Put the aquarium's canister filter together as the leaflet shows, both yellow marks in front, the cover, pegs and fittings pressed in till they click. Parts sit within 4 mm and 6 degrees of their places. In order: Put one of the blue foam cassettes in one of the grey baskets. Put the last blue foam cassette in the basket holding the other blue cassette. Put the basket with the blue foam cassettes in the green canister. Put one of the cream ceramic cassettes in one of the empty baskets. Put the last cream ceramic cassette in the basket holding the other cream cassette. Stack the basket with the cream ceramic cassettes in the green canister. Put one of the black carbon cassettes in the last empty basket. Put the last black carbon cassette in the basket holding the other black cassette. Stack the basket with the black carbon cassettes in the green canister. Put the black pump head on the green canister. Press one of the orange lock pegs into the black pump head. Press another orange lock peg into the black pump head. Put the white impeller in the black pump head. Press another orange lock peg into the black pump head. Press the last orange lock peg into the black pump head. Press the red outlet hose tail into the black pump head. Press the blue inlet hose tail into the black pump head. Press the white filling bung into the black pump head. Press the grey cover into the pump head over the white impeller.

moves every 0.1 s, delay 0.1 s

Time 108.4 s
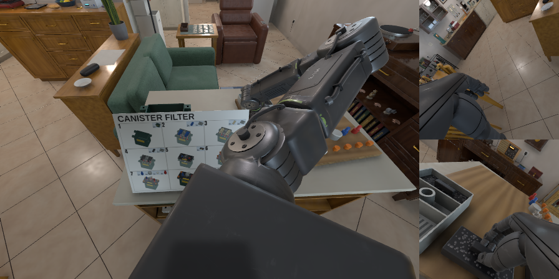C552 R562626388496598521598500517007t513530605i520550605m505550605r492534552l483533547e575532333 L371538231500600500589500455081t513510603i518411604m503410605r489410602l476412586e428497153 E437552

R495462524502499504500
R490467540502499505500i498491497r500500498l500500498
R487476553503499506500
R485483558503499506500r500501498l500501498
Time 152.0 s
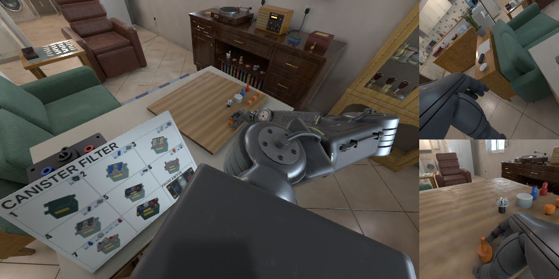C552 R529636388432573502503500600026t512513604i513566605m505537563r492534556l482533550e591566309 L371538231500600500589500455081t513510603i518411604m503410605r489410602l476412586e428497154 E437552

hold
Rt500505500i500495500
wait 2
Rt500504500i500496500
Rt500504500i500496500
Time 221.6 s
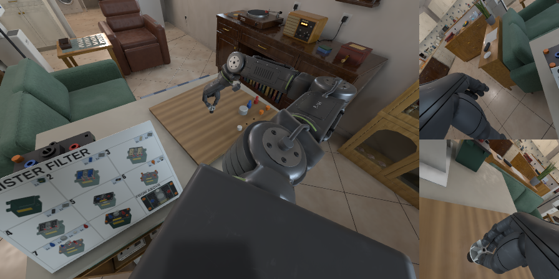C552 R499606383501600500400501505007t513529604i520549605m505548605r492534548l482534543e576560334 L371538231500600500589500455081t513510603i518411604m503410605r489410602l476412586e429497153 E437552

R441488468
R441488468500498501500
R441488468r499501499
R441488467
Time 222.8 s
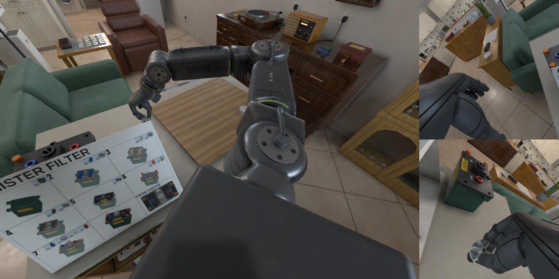C552 R438594352500600500400500500007t512529604i520549605m505548605r491536547l482535543e536546357 L371538231500600500589500455081t513510603i518411604m503410605r489410602l476412586e429497153 E437552

R442487468500499500500e438482504
R442487468e437483499
R442488468500498501500
R442488469
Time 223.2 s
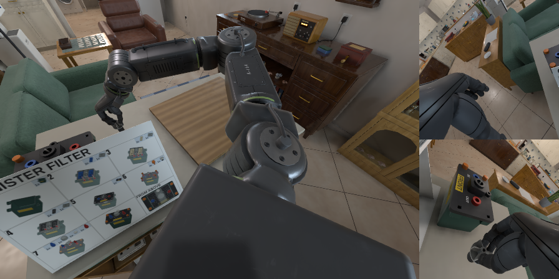C552 R418591341501600499400501498007t512529604i520549605m505548605r491536547l482535543e514540357 L371538230500600500589500455081t513510603i518411604m503410605r489410602l476412586e429497153 E437552

R441487469
R441487469501499501500
R442488469e438491476
R442488469501498501500e441492472
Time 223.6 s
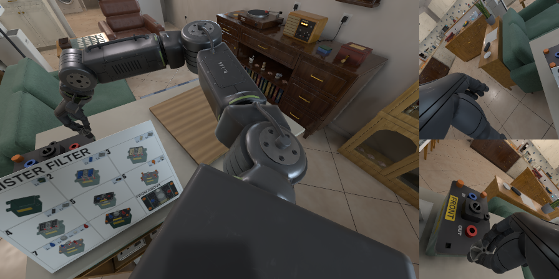C552 R398586331501600500400501497007t512529604i520549605m505548605r491536547l482535543e493537351 L372538230500600500589500455081t513510603i518411604m503410605r489410602l476412586e430497153 E437552

R445488471
R449488473t503515495
R458490478500499501500
R468492483
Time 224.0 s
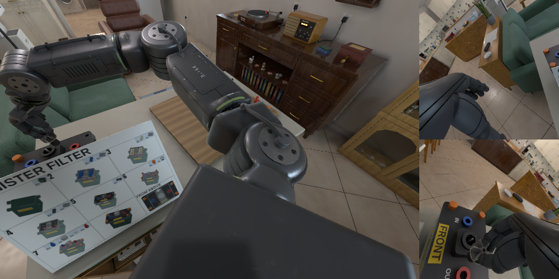C552 R380583322501600500400501495007t513529604i520549605m505548605r491536547l482535543e476536341 L372539230500600500589500455081t513510603i518411604m503410605r489410602l476412586e430497153 E437552

R481495490
hold
hold
hold
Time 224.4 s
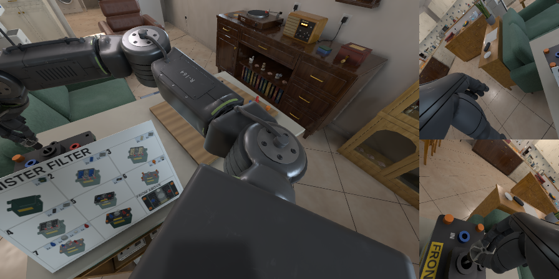C552 R375582319500600500400500495007t513529604i520549605m505548605r491536547l482535543e471536337 L372538230500600500589500455081t513510603i518411604m503410605r489410602l476412586e430497153 E437552

hold
hold
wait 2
R502500502
hold
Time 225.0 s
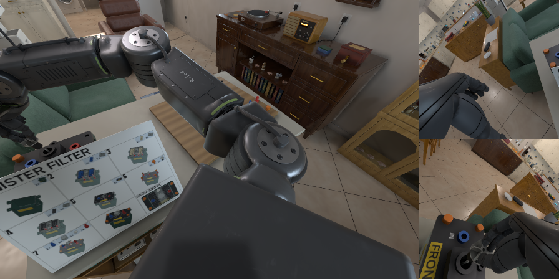C552 R375582319500600500400500495007t513529604i520549605m505548605r491536547l482535543e471536337 L372538230500600500589500455081t513510603i518411604m503410605r489410602l476412586e430497153 E437552

hold
hold
R502499500
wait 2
R503501500
R504504501
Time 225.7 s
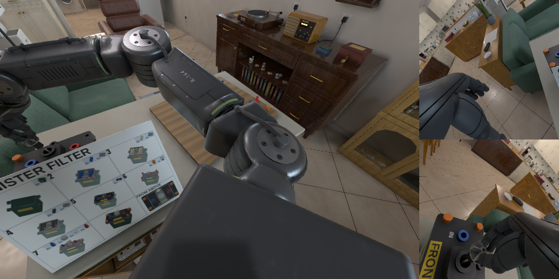C552 R375582320500600500400500495007t513529604i520549605m505548605r491536547l482535543e472536338 L372538230500600500589500455081t513510603i518411604m503410605r489410602l476412586e430497153 E437552

R503506501
R502506500
R502505500
R502504499
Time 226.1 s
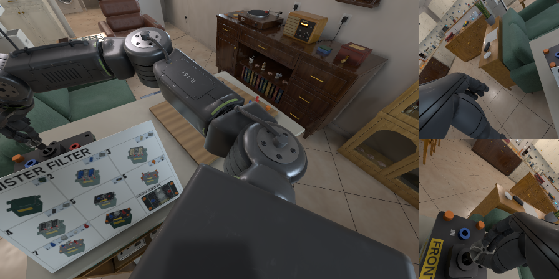C552 R375584320500600500400500495007t513529604i520549605m505548605r491536547l482535543e472537338 L372538230500600500589500455081t513510603i518411604m503410605r489410602l476412586e430497153 E437552

R502503500
hold
R501502500
R501503499
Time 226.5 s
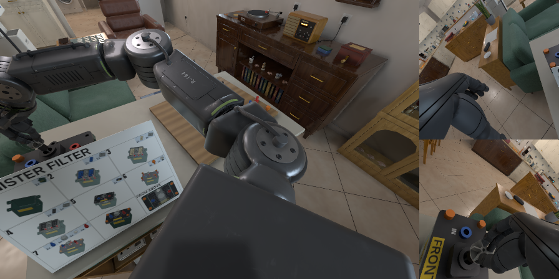C552 R376586320500600500400500495007t513529604i520549605m505548605r491536547l482535543e472538338 L372538230500600500589500455081t513510603i518411604m503410605r489410602l476412586e430497153 E437552

R501504499
R501504499
R502503500
hold
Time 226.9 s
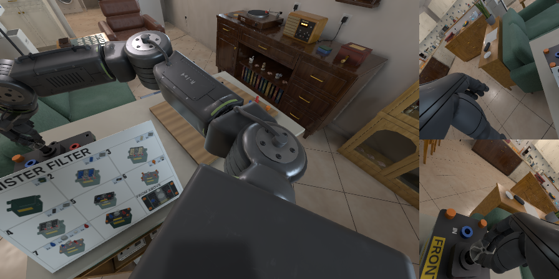C552 R375587320500600500400500495007t513529604i520549605m505548605r491536547l482535543e472539338 L372538230500600500589500455081t513510603i518411604m503410605r489410602l476412586e430497153 E437552

R502500500
hold
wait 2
R501507500
R501514500e496505498
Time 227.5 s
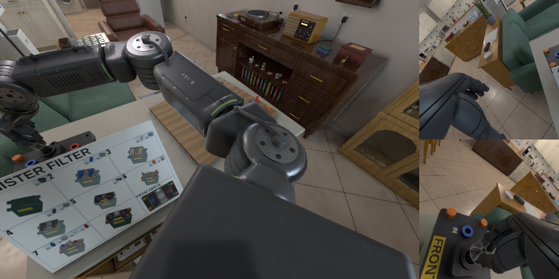C552 R376587320500600500400500495007t513529604i520549605m505548605r491536547l482535543e472539339 L372538230500600500589500455081t513510603i518411604m503410605r489410602l476412586e430497153 E437552

R501519500
R501517500
R502511500
hold
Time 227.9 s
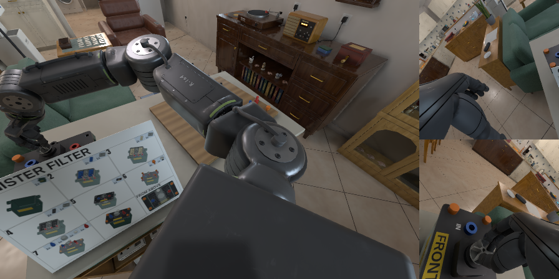C552 R375593320500600500400500495007t513529604i520549605m505548605r491536547l482535543e472541338 L372538230500600500589500455081t513510603i518411604m503410605r489410602l476412586e430497153 E437552

hold
hold
Rt502512496i499495499m500495498
R501498500t501504499i500498500m500498500
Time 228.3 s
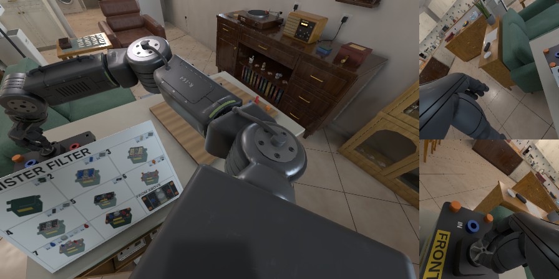C552 R376594320500600500400500495007t513529604i520549605m505548605r491536547l482535543e472541339 L372538230500600500589500455081t513510603i518411604m503410605r489410602l476412586e430497153 E437552

Rt500499500i500501500m500501500
Rt500498500
R501498499t500498500i500502499m500502499
Rt500498500i500503500m500503500
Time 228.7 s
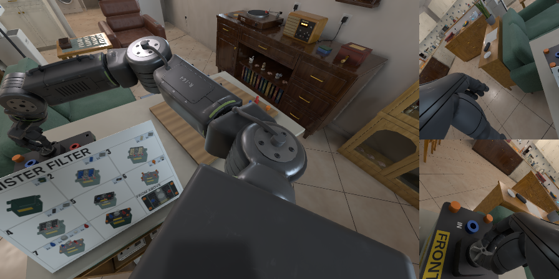C552 R375594320500600500400500495011t513526605i520550605m506549605r491536547l482535543e472541338 L372538230500600500589500455081t513510603i518411604m503410605r489410602l476412586e430497153 E437552

R501497500t500495500i500506500m500506500r500499501l500500501
R502496500t500488499i500512500m500511500r500498503l501498502
R502491500t500487499m500511500r500499505l500498504
R503485500500501500500t500493500l500499503
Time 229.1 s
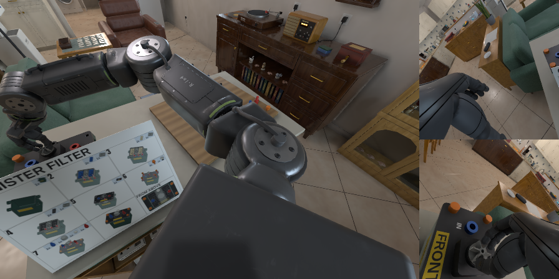C552 R375593320500600500400500495031t513517604i520561605m506560605r491534550l482533545e472541338 L372538230500600500589500455081t513510603i518411604m503410605r489410602l476412586e430497153 E437552

R512478505500503500500r500500502l500500502
R525475510500506500500r500500502l500500501
R542482518500508500500t500501500i499500500l500500501e535483523
R555492524500509500500r500500502l500500501
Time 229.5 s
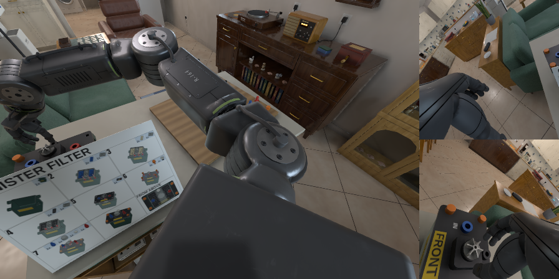C552 R382586323500600500400500500037t512514604i520563605m506563605r491534553l482533547e478536343 L372538230500600500589500454081t513510603i518411604m503410605r489410602l476412586e430497153 E437552

R563502527500509499500r500500502l501500501
R566508528500509499500l501500501
R566511528500510499500r500500502l500500501
R565512528500510499500l500500501
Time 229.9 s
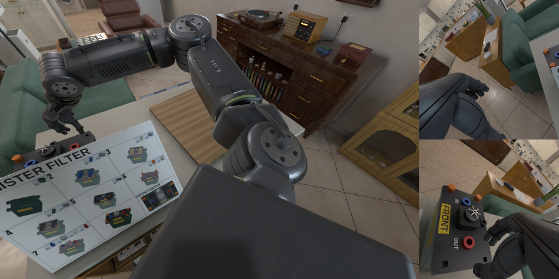C552 R403587332499600500401499511036t512515604i520563605m506563605r491534555l482533549e498535353 L372538230500600500589500454081t513510603i518411604m503410605r489410602l476412586e429497153 E437552

R566512528500510499500l500500501e564510516
R566512528499509499500e565511511
R566512528499509499500
R566513527499510499500
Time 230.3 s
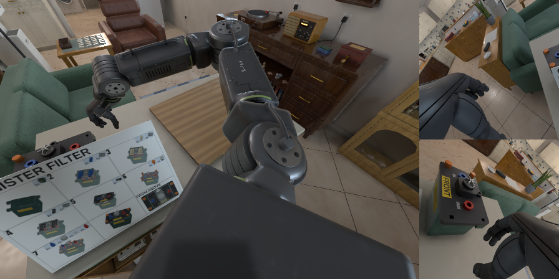C552 R425591342499600500403499522036t512515604i520563605m506563605r491534556l482533549e520539357 L372538230500600500589500454081t513510603i518411604m503410605r489410602l476412586e429497153 E437552

R565512527500510499500
R565512527500510499500
R565512528500510499500
R566513528500510499500
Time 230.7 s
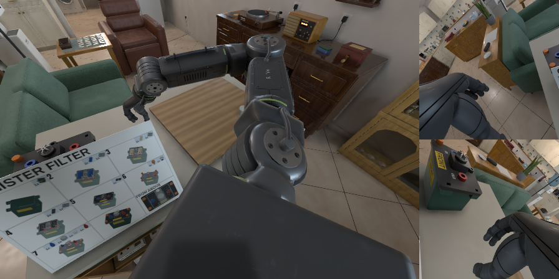C552 R446595351499600500406499534036t512515604i520563605m506563605r491534556l482533549e544547355 L371538231500600500589500454081t513510603i518411604m503410605r489410602l476412586e429497153 E437552

R566512527500510499500
R566512527500510499500e559526468
R566512528500510499500
R565512527500509499500
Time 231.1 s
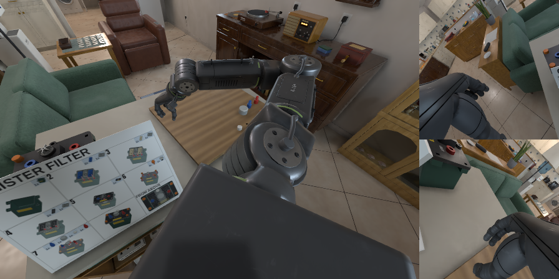C552 R468599361499600500411499545036t512515604i520563605m506563605r491534556l482533549e565556344 L371538231500600500589500454081t513510603i518411604m503410605r489410602l476412586e429497153 E437552

R565512527500509499500
R565512528500510499500e539518459
R566512528500510499500
R565512527500510499500
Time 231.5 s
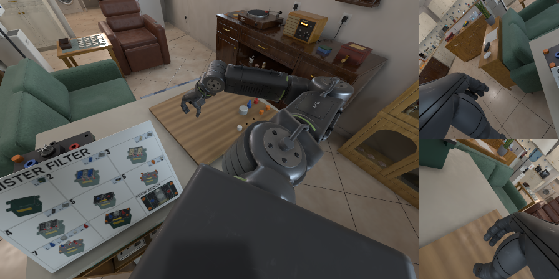C552 R490604371499600500416499554036t512515604i520563605m506563605r491534556l482533549e579562330 L371538231500600500589500454081t513510603i518411604m503410605r489410602l476412586e429497153 E437552

R565512527500510499500
R565512527500510499500e521507466
R565511528501510499500e517508469
R565511527501510499500e513508473
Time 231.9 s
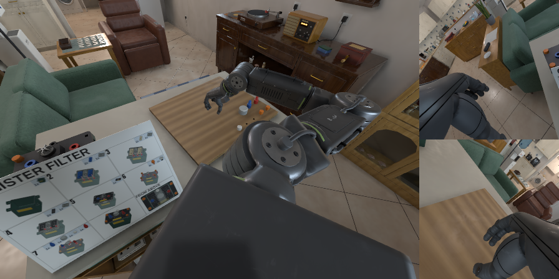C552 R512608380500600500423500564036t512515604i520563605m506563605r491534556l482533549e587565318 L371538231500600500589500454081t513510603i518411604m503410605r489410602l476412586e429497154 E437552

R565511527500510499500e510506478
R565511527500510500500
R564511527500510500500
R564511527501510500500
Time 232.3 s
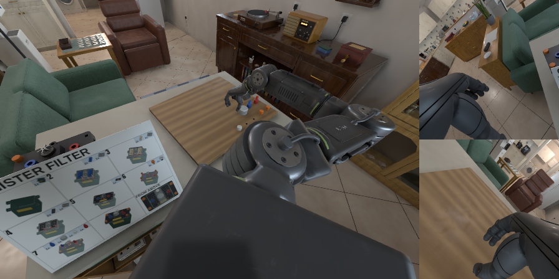C552 R534612390499600499431500572036t512515604i520563605m506563605r491534556l482533550e590567311 L371538231500600500589500455081t513510603i518411604m503410605r489410602l476412586e428497154 E437552

R564511527501510499500
R564511527501510499500e498507500
R562511527500509499500e496507504
R557510525500509499500e494507508
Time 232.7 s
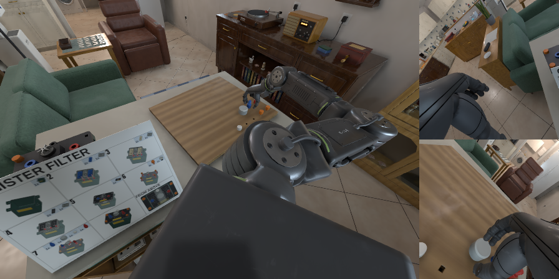C552 R555616399499600500439500579036t512515604i520563605m506563605r491534556l482533549e590569311 L371538231500600500589500455081t513510603i518411604m503410605r489410602l476412586e428497154 E437552

R548508521501507499500
R536506515501506499500
R522503509
hold
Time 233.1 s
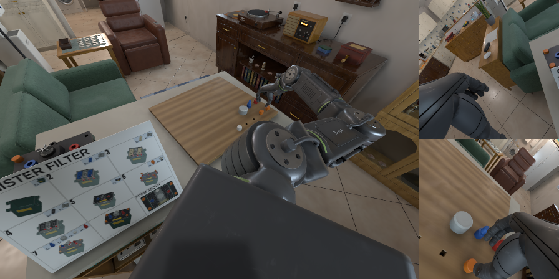C552 R569619405499600500445500584036t512515604i520563605m506563605r491534556l482533549e588570314 L371538231500600500589500455081t513510603i518411604m503410605r489410602l476412586e428497153 E437552

hold
R500499499
hold
hold
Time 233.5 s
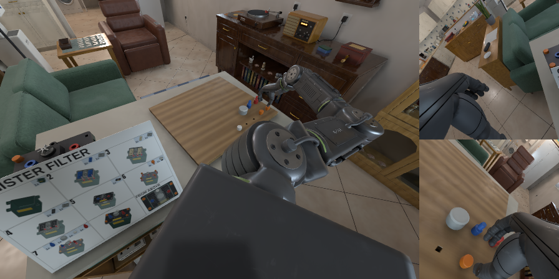C552 R570619406500600500446500584036t512515604i520563605m506563605r491534556l482533549e588570314 L371538231500600500589500455081t513510603i518411604m503410605r489410602l476412586e428497154 E437552

hold
hold
R499499498
hold
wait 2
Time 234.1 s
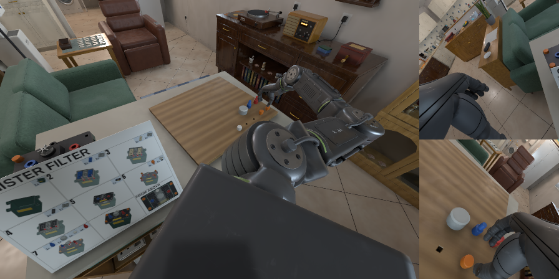C552 R570619406500600500446500584036t512515604i520563605m506563605r491534556l482533550e588570314 L371538231500600500589500455081t513510603i518411604m503410605r489410602l476412586e428497154 E437552

R501509498t500502500i500498500m500499500
R501519498t500505500m500498500r500500499
R502529498t500502500m500499500r500500499
R501532499t500505500i500498500m500498500
R501529499t500499500i501500500m499500500r500500501
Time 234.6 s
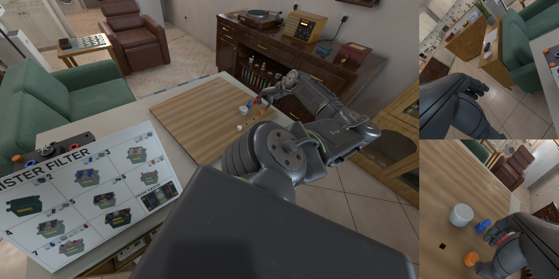C552 R570626405500600500446500584031t513518604i520561605m506562605r491534555l482533549e586574314 L371538231500600500589500455081t513510603i518411604m503410605r489410602l476412586e428497154 E437552

R500522499r500500501
R500512498i500501500m500501500
hold
hold
